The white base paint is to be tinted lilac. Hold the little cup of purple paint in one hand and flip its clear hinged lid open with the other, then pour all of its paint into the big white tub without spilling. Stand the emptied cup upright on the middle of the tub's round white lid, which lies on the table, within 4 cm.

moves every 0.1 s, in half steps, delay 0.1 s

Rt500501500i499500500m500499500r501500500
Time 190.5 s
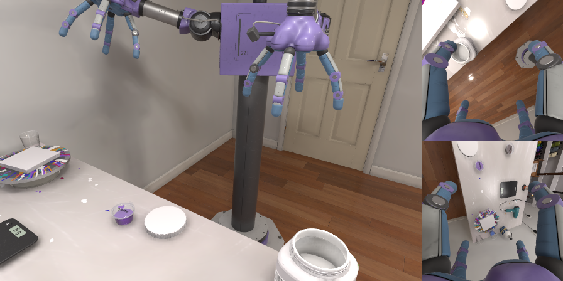C525 R414525482475590464406469488196t500390679i609500679m500609679r391500679 L548548415500600500412500547195t500610679i610500679m500390679r390500679

R500502490496504494500t500512500i488500500m500488500r512500500 L504502498500502502500
R500508474492510484500 L510506494500504506500
R503516448484516472500t500510500i489500500m500489500r511500500 L520510488500506508500
R505526426476522462500t500506499i490500499m500490499r510500499 L528514484502508512500
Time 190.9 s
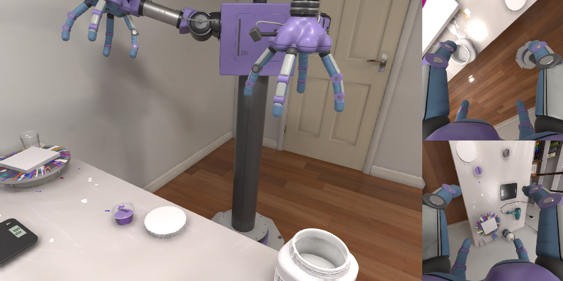C525 R414526478481590461403477494177t500402679i598500679m500598679r402500679 L549548415498600500413498549195t500610679i610500679m500390679r390500679

R507540404471524452500t500505500i489500500m500489500r511500500 L530516482500510516500
R507554388465526444500t500505500i489500500m500489500r511500500 L532522480500512516500
R503558390465524444500t500507500i488500500m500488500r512500500 L530522482498514516500
R501556402467520450500t500508500i489500500m500489500r511500500 L526520486496512514500
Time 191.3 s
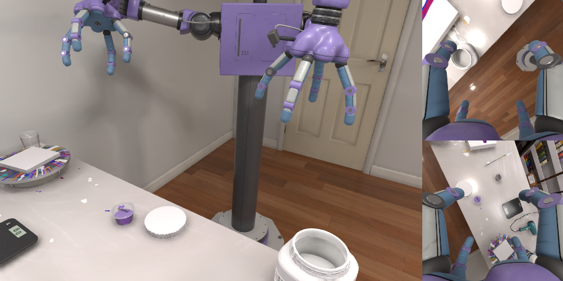C525 R417535457504583444402514513159t500408679i586500679m500586679r414500679 L555552411487599500418489556195t500610679i610500679m500390679r390500679

R501552414469518456500t500509500i489500500m500489500r511500500 L520518492496512512500
R501554420471518458500t500509500i488500500m500488500r512500500 L520518492496512512500
R499556426470518460500t500509500i488500500m500488500r512500500 L518520492496514512500
R497556434470518460500t500509500i488500500m500488500r512500500 L518522496494514510500
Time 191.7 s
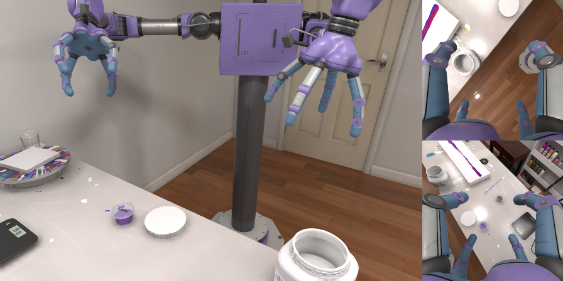C525 R417546439520565427414548520133t500419679i572500679m500572679r428500679 L559556409477597499425484564195t500610679i610500679m500390679r390500679

R497554440468518460500t500509500i490500500m500490500r510500500 L514520498494514510500
R495556444468520460500t500509500i495500500m500495500r505500500 L510520500494514510500
R495556448468522460500t500511500i496500500m500496500r504500500 L510522500492514510500
R497556450467524458500t500507500i499500500m500499500r501500500 L510522502492514508500
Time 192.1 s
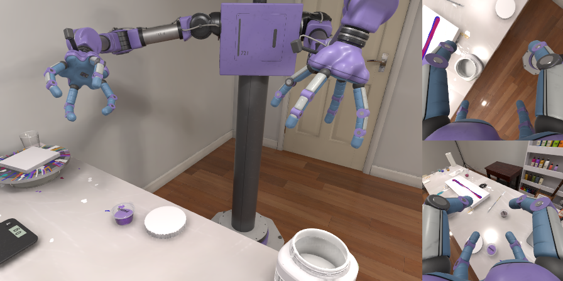C525 R416557426525541412435574517112t500431679i562500679m500562679r438500679 L562560408470595496433482572195t500610679i610500679m500390679r390500679

R495556456465528454500t500506499i487500498m500487498r513500498 L506522504492514508500
R492554462465530454500t500505500i499500500m500499500r501500500 L504524506492514508500
R490550468463532452500t500508499i489500498m500489498r511500498 L504526510492516510500
R490546474463534450500t500502501i505500501m500505501r495500501 L504526512492516510500
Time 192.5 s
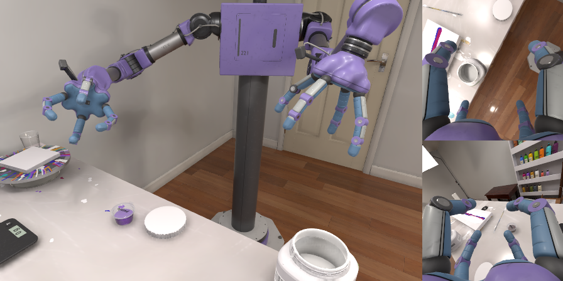C525 R414567417515511402466594506097t500439679i556500678m500556678r445500678 L563565409464593494443483580195t500610679i610500679m500390679r390500679

R490544480461536450500 L504528512490516510500
R490540486459538447500 L502528514490516510500
R490538492459542443500i503500500m500503500r497500500 L502528516490516510500
R492534498459542441500 L504528518490518510500
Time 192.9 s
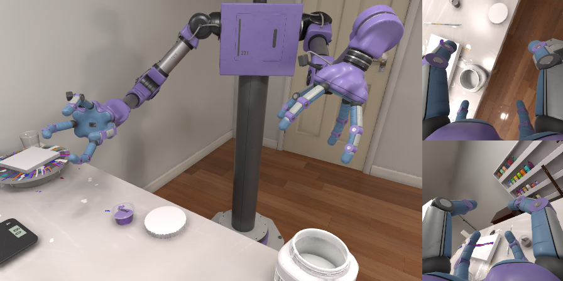C525 R411574413488482402503598482100t500440679i559500679m500559679r441500679 L563571412456590492454486588195t500610679i610500679m500390679r390500679

R494532502461542440500 L504528518490518510500
R498528504461542440500 L504530518490516510500
R500526508461542440500t500500499 L506530520490516510500
R504526512461542440500 L508528520490516512500
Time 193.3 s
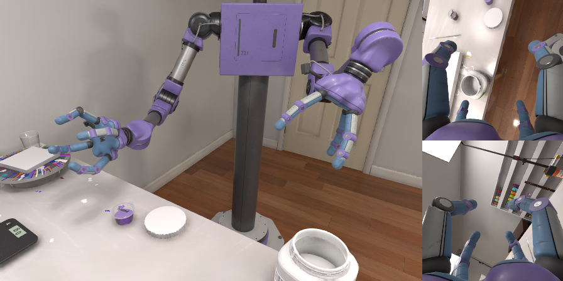C525 R408581415450470418533580451100t500440679i560500679m500560679r441500679 L564577416449586490466491594195t500610679i610500679m500390679r390500679

R508528512463542438500 L508526518490516512500
R514528510463542438500 L508526518488516512500
R518528508465540438500 L510526520488516512500
R522530508465540438500 L512528520490516512500
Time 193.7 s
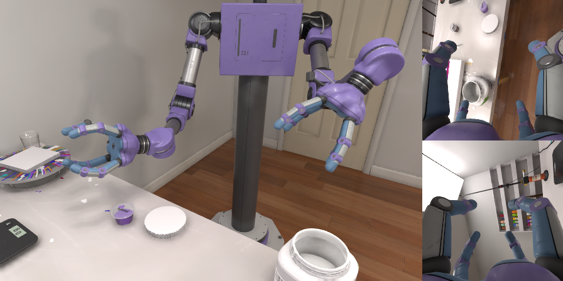C525 R408587418419481445543544422100t500440678i560500679m500560679r440500679 L565582420441580490479497598195t500610679i610500679m500390679r390500679

R524530506465540436500 L514526520490516512500
R526530504465542436500 L514526520488516512500
R528528502465542436500 L514526518488516512500
R530526500467542436500 L514526518488516512500
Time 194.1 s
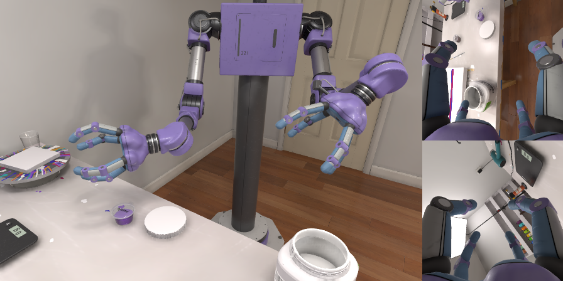C525 R412595421405511471530504405100t500440678i560500679m500560679r440500679 L568588425433574490490504599195t500610679i610500679m500390679r390500679

R528526498469542436500 L516524518488514512500
R526524498469542436500 L516524520488514512500
R520524498469544436500 L518524518488514512500
R514524500471546438500 L516526518490514512500
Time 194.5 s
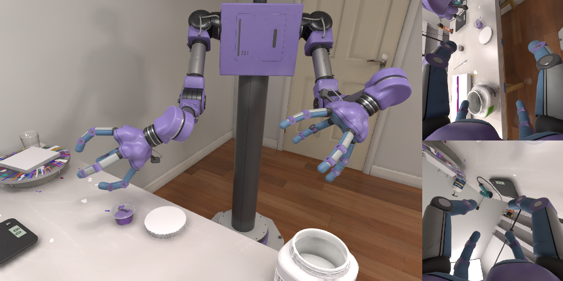C525 R418603422413549491495474404100t500440678i560500679m500560679r440500679 L571593429426567491500513599195t500610679i610500679m500390679r390500679

R510526502473546440500 L516526518490514512500
R508530506473546440500 L516528518488514512500
R506538508473548438500 L516528518486514512500
R510546512475550438500 L514530518488514512500
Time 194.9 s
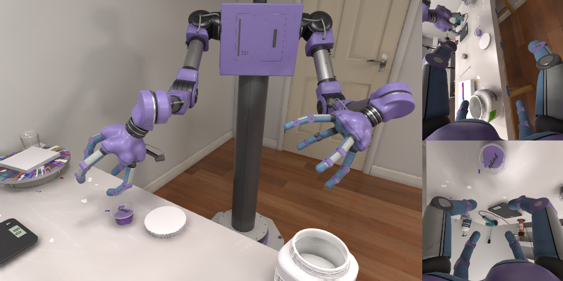C525 R421611424441581502452467419100t500440678i560500679m500560679r440500679 L574598433420560493509523597195t500610679i610500679m500390679r390500679

R512554516477552440500 L512532520488514512500
R518558518481550444500 L508532520488514512500
R522558520485544450500 L506530518490512510500
R524550520489536458500 L502526514494510508500
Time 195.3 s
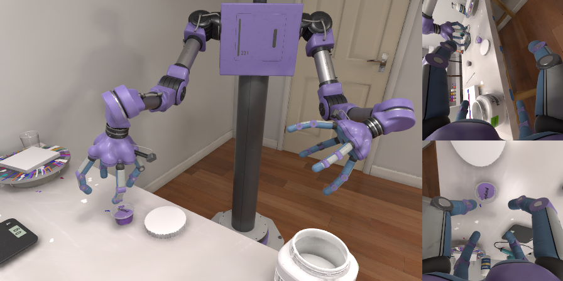C525 R425623427479598503416483448100t500440678i560500679m500560679r440500679 L576604437415552497517533593195t500610679i610500679m500390679r390500679

R522540518492528468500 L500520514494506506500
R514526510496520480500 L500514508496504504500
R508516504498510488500 L500508504
R504506500498504494500
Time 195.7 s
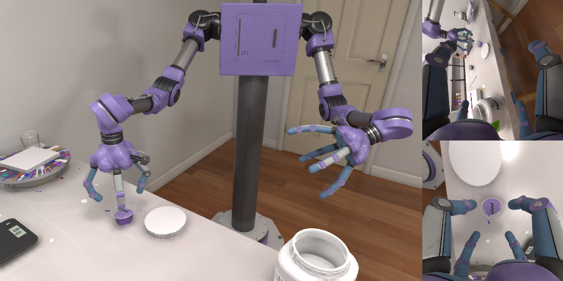C525 R430631430498600500406499465100t500440678i560500679m500560679r440500679 L576608439413549499519537591195t500610679i610500679m500390679r390500679

R502502502
hold
hold
R500516500500498500500t500504500i496500500m500496500r504500500
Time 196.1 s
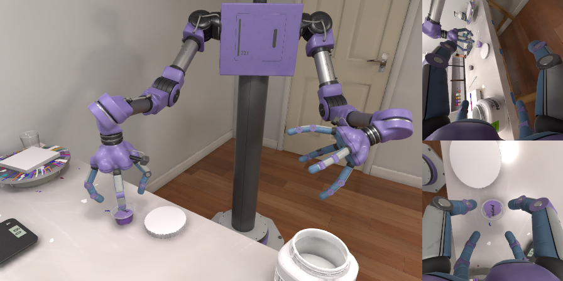C525 R430631431500600500406500466100t500440678i560500679m500560679r440500679 L576608439413549499519537591195t500610679i610500679m500390679r390500679

R500536500t500506499i491500498m500491498r509500498
R502556500502498500500t500504500i497500500m500497500r503500500
R502564500t500506499i490500498m500490498r510500498
R502558500t500503501i499500501m500499501r501500501
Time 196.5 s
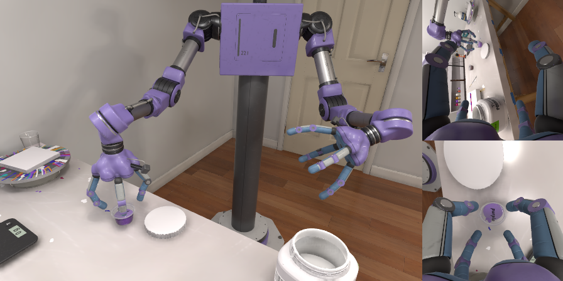C525 R430640431500600501406501465090t500445678i554500678m500554678r446500678 L576608439413549499519537591195t500610679i610500679m500390679r390500679

R500548500t500505500i492500499m500492499r508500499
R500532500t500502501i498500501m500498501r502500501
R500520500t500504501i497500501m500497501r503500501
Rt500501500i500500501m500500501r500500501
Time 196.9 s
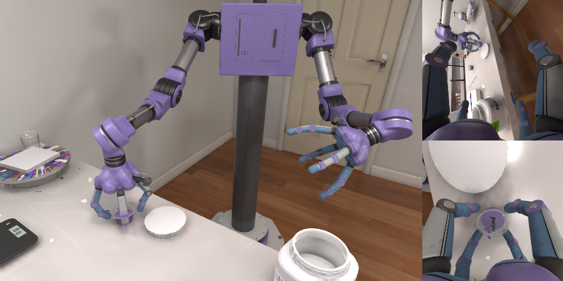C525 R431649431500600501406501465079t500450679i548500678m500548678r452500678 L576608439413549499519537591195t500610679i610500679m500390679r390500679

Rt500511497i485500496m500485496r515500496
Rt500501500i499500500m500499500r501500500
R500500500t500507498i491500497m500491497r509500497
Rt500512496i484500494m500484494r516500494
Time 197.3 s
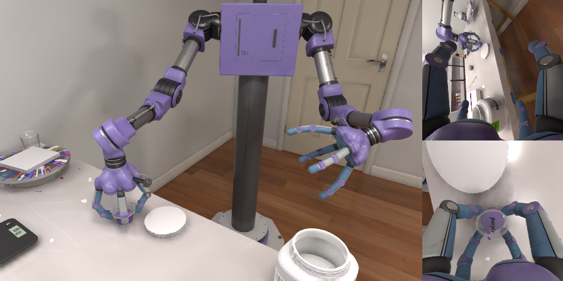C525 R431649431500600501406500465067t500455678i542500677m500542677r458500677 L576608439413549499519537591195t500610679i610500679m500390679r390500679

Rt500522491i470500487m500470487r530500487
Rt500520491i471500486m500471486r529500486
Rt500518492
Rm500473487r527500487
Ri473501487
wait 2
R500486500
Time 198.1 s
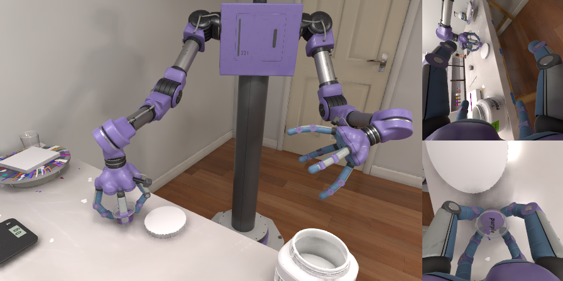C525 R431650431500600501406500465056t500462676i536500675m500537676r464500675 L576608439413549499519537591195t500610679i610500679m500390679r390500679

R504470498 L500500500500502500500
R510450496500504500500
R520436492500508498500
R538424486498514498500
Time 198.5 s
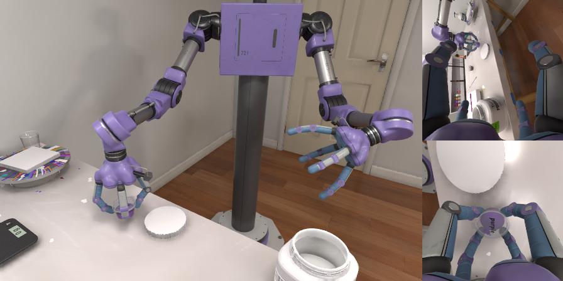C525 R432642430500600500406500466056t500462676i536500675m500537676r464500675 L576608439413549500520537591195t500610679i610500679m500390679r390500679

R556420481498518498500
R570424475500522496500
R578432471500524494500
R584442469500524494500
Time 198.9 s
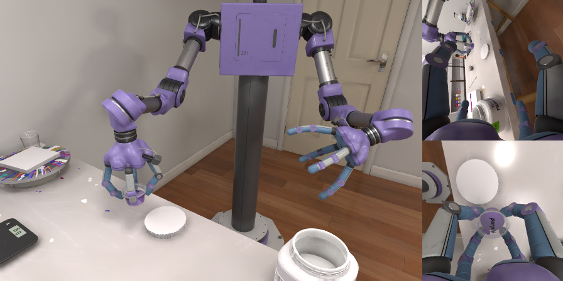C525 R444626426502600498402502480056t500462676i536500675m500537676r464500675 L576608439413549500520537591195t500610679i610500679m500390679r390500679

R588448469500522496500
R590452467500522496500
R592456467498524496500
R594462467498524496500 L494500498
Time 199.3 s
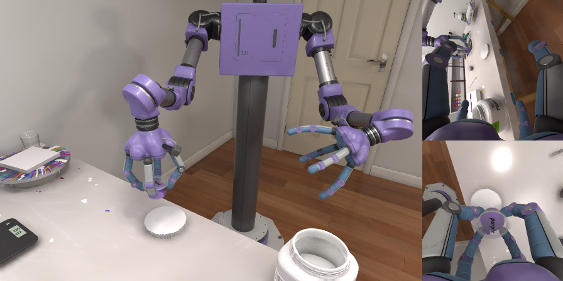C525 R463615419505600497400505497056t500462676i536500675m500537676r464500675 L576608439413549500520537591195t500610679i610500679m500390679r390500679

R596466467498522496500 L486502496
R596470467498522494500r526501488 L474504492
R596470467498522494500 L466506488
R598474467498520496500 L458506481
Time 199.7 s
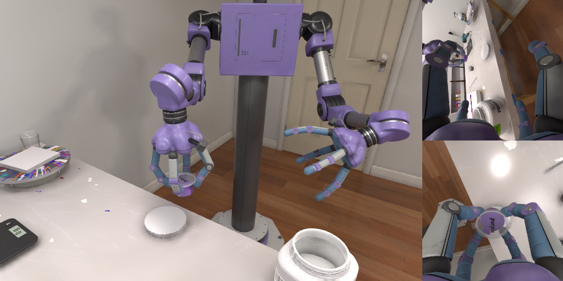C525 R484608412508600495401508514056t500462676i536500675m500537676r464500675 L572609438413549500520537591195t500610679i610500679m500390679r390500679

R600478465498520496500 L450508479
R598480465498520496500 L446508479
R596482465498520496500 L446508479
R592486467498518496500 L452508481
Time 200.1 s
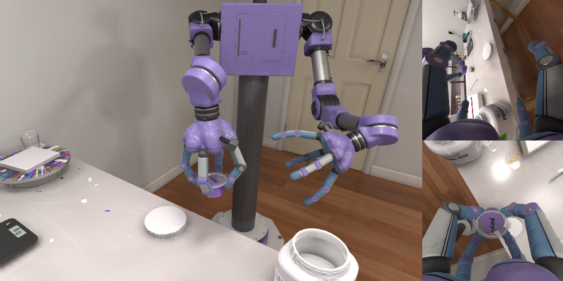C525 R505603405509599493405511529056t500462676i536500675m500537676r464500676 L562611434413549500521537591195t500610679i610500679m500390679r390500679

R584490471498516498500 L456508483
R568494477496512498500 L464506486
R552496483496508498500 L470504490
R532500488498504498500 L482502492
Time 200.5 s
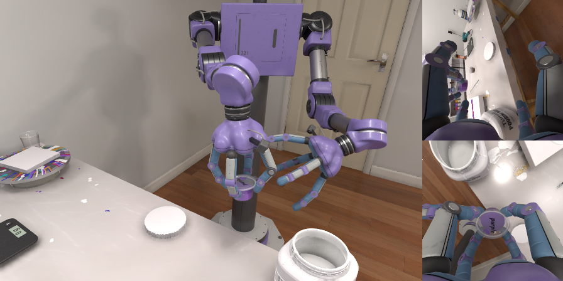C525 R522601399510599491409513539056t500462676i536500675m500537676r464500676 L553612430413549500521537591195t500610679i610500679m500390679r390500679

R516500492 L490502494
R506500496t500517493i474502488m500472486r526501487 L496500498
R502498498 L498500500
hold
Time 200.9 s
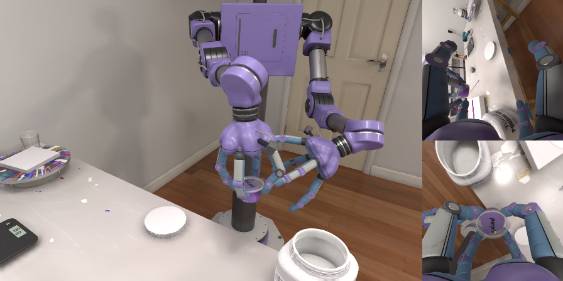C525 R525602398510599491409513540056t500462676i536500675m500537676r464500676 L551612429413549500520537591195t500610679i610500679m500390679r390500679

L500500500500500502500
R500500500500502500500
hold
hold
